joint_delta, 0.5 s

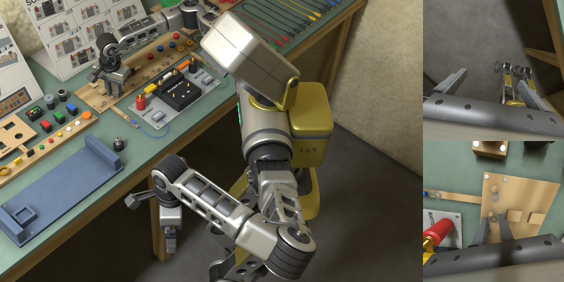R joints 79 58 -87 84 -95 82 -40, 486 -357 882, 0 1 -100, 91 -41 0, 22. L joints 1 115 23 126 -56 93 -139, 292 312 1115, 0 0 -100, 0 -100 0, 110. Torso joints 411. Base. Camera 277 1031 2279, -6 -64 -76, -100 5 4

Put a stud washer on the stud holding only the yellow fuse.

R513505506509504517503478 L501499500500500501500500
